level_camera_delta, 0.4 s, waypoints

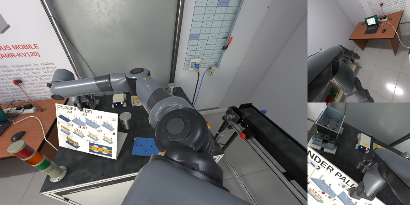R -408 475 514, -4 97 -25, 16 25 96, 52, tips 17 11 123, 27 79 124, 6 79 124, -13 40 66. L -512 131 -269, 0 100 0, 90 0 -44, 96, tips 17 13 122, 29 -106 123, 6 -107 125, -18 -107 121. Base. Head -64 41. Camera 751, 0 66 75, 100 0 0

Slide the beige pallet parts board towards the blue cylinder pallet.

R501485507500500500498t500501500i500501500m500501500r500500500 L500500500 B500500500
